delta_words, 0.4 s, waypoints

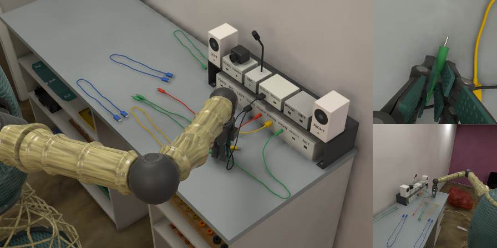R 54 1312 1252, -4 100 3, 49 -1 87, 10. Base. Camera 2202, -3 68 73, 100 4 0

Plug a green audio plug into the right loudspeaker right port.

R right 64 up 131 near 22 tipaway 1 cw 27 tipleft 1 close 10 B500500500
